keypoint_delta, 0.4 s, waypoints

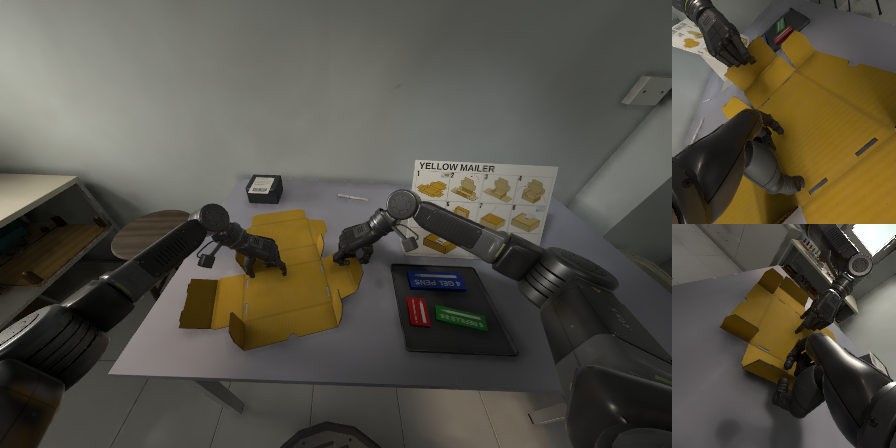R 55 497 386, -6 100 -1, -99 -6 -14, 6, tips 17 31 104, 19 59 103, 7 45 66, -10 41 59, -22 40 53. L -182 546 390, 1 100 0, -100 1 -8, 51, tips 17 -1 124, 15 -91 125, 6 -44 74, -10 -40 66, -21 -39 59. Base. Head -15 36. Camera 562, 2 67 75, 100 -3 0

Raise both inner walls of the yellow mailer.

R502500502496499500507500501t502515495i502490499m500500496r500501498l500501498 L498516499515500501484501498t494494501i499500501m500500500r500500500l500500500 B500500500
